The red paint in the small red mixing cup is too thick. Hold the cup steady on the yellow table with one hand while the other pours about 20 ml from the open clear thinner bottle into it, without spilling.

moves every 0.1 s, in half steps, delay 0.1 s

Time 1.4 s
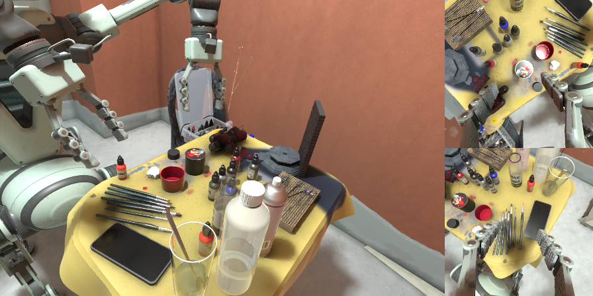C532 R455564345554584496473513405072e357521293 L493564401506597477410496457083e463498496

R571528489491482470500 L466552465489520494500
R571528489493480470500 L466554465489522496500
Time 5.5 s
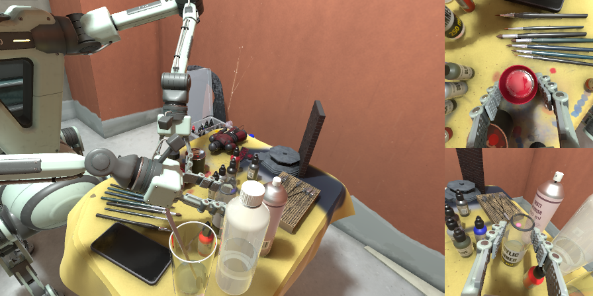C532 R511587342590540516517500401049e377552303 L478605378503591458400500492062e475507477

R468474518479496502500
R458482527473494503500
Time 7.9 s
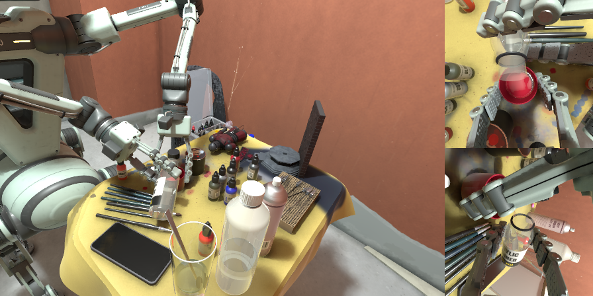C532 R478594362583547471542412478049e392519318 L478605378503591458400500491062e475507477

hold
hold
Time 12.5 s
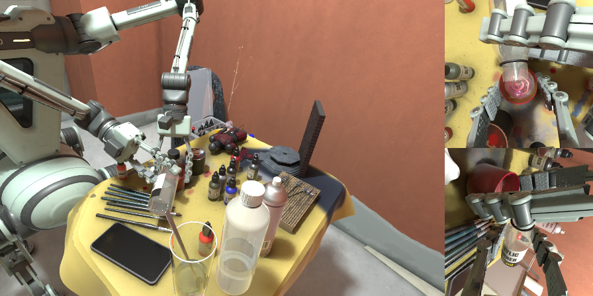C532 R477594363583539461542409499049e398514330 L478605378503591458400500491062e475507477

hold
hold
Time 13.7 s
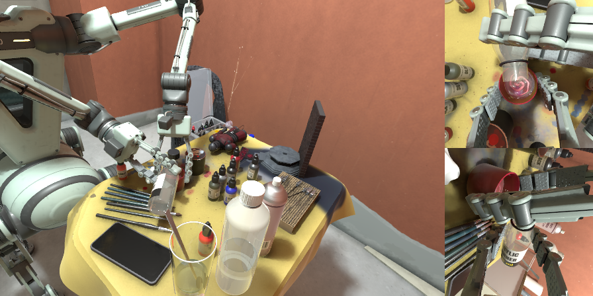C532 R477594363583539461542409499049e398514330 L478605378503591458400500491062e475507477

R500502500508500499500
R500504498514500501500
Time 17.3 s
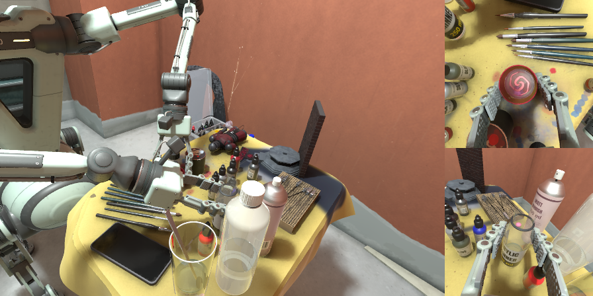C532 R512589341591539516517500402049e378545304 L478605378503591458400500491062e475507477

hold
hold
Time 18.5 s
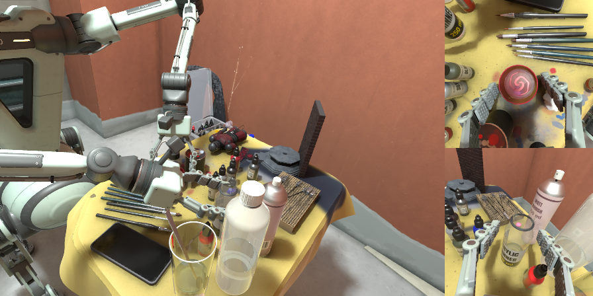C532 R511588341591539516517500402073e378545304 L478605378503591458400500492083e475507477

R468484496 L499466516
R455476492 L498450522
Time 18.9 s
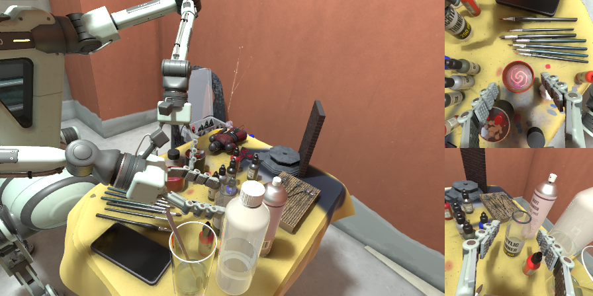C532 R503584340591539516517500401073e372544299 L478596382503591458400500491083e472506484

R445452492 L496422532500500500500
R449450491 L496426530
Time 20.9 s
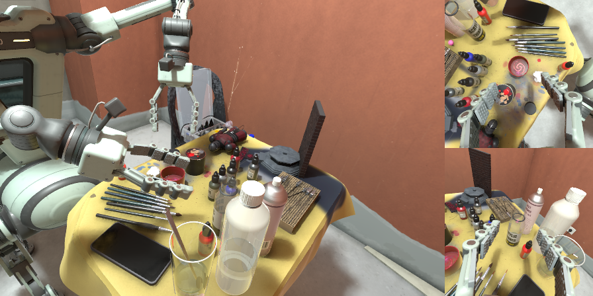C532 R489571338591539516517500402073e358534292 L477575391503591458400500491083e464506500

hold
hold
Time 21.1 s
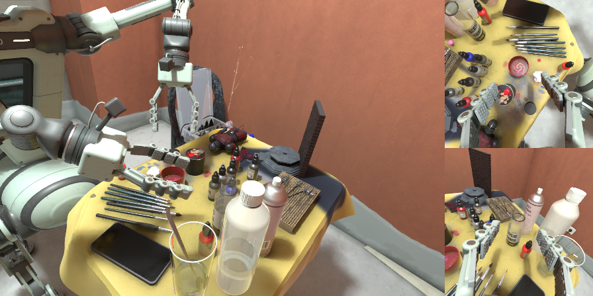C532 R489571338591539516517500402073e358534292 L477575391503591458400500491083e464506500

done
